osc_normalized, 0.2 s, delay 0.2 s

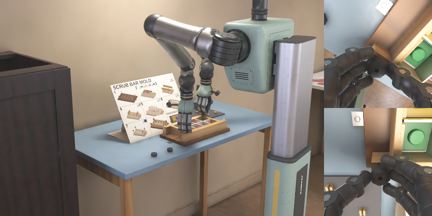R 484 -292 923, 3 0 -100, 10 99 0, 22, tips 0 -18 145, 23 12 146, 0 22 148, -23 13 146. L 397 6 921, -1 2 -100, 37 -93 -2, 21, tips 0 19 145, 23 -14 146, 0 -20 147, -23 -13 145. Base. Camera -781 1721 1638, 59 -76 -28, -79 -61 -1

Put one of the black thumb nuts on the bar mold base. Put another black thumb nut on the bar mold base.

[-0.004, 0.006, -0.001, 0.002, 0.002, -0.678, 0.89, 0.000, -0.007, 0.001, 0.000, 0.000, 0.000, 0.000, 0.007, -0.003, 0.000, 0.010, 0.000, -0.006, 0.003, 0.000, -0.007, 0.012, -0.676, 0.89, 0.000, 0.000, 0.000, 0.000, 0.000, 0.000, 0.000, 0.008, -0.001, 0.000, 0.000, 0.000, 0.000, 0.000, 0.000]
